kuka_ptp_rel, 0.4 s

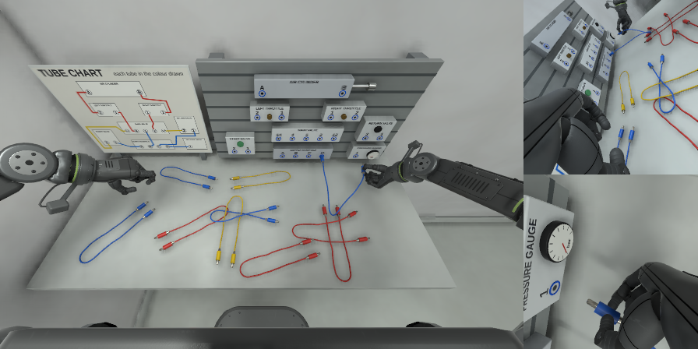R joints 65 65 -93 77 115 -34 108, 579 -356 69, 54 78 -32, 3 -40 -92, 2, tips 15 29 90, 15 48 92, 6 38 53, -9 35 47, -18 35 43. L joints 116 92 -126 120 112 -43 -50, 420 305 195, 16 -7 -98, -47 87 -14, 14, tips 14 -21 91, 14 -58 91, 5 -36 63, -8 -34 56, -18 -33 50. Torso joints 711. Base. Head 0 52. Camera 128 0 615, 62 0 -78, 0 -100 0

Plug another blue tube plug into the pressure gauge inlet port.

R: PTP_REL {A1 -1.05, A2 -7.22, A3 2.78, A4 -12.34, A5 5.03, A6 -5.71, A7 -5.70}
R: GRIP(0.4)
L: PTP_REL {A1 0.04, A2 0.20, A3 0.06, A4 0.20, A5 -0.16, A6 -0.09, A7 0.10}
L: GRIP(14.6)
